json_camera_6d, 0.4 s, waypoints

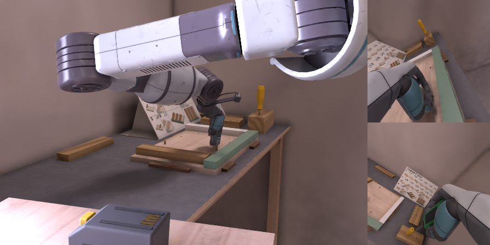R 347 -410 1629, -1 98 21, -89 -10 44, 35, tips 7 27 152, 29 78 154, 8 87 155. L 107 77 1385, -1 98 22, -20 21 -96, 0, tips 24 -46 134, 27 -67 136, 9 -55 84. Base. Camera 1259, 0 -98 -21
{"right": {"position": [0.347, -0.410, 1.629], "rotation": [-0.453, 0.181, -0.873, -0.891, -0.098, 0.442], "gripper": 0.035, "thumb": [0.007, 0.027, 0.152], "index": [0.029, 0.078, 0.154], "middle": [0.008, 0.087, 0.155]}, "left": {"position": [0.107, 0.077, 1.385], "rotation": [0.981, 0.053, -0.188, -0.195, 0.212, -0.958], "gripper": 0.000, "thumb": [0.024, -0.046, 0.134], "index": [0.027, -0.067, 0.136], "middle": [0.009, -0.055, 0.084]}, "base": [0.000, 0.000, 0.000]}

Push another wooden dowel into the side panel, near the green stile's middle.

{"right": {"position": [0.347, -0.411, 1.629], "rotation": [-0.453, 0.182, -0.873, -0.891, -0.098, 0.442], "gripper": 0.020, "thumb": [0.014, 0.060, 0.143], "index": [0.030, 0.060, 0.147], "middle": [0.007, 0.070, 0.148]}, "left": {"position": [0.107, 0.073, 1.384], "rotation": [0.981, 0.053, -0.188, -0.195, 0.211, -0.958], "gripper": 0.000, "thumb": [0.024, -0.049, 0.132], "index": [0.028, -0.064, 0.135], "middle": [0.009, -0.055, 0.085]}, "base": [0.000, 0.000, 0.000]}
